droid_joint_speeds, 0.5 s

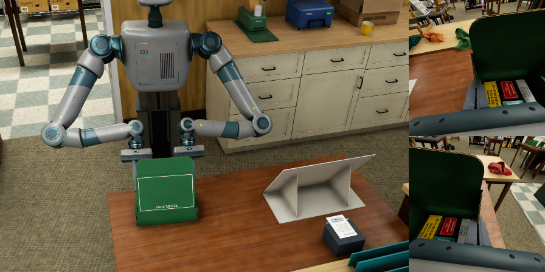R joints 44 34 -87 130 -5 -97 89, 541 -117 139, 76 -2 -64, -4 -100 -2, 2. L joints 40 32 -82 129 -6 -97 85, 541 113 137, 76 3 -65, 5 -100 2, 2. Torso joints 826. Base. Camera 1879 -45 1339, -81 12 -58, 14 99 2

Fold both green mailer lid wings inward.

[-0.23, -0.04, -0.32, -0.31, -0.99, 0.10, 0.30, 1.00, -0.23, -0.01, -0.32, -0.31, -1.01, 0.18, 0.34, 1.00, 0.001, 0.000, 0.000, 0.000]
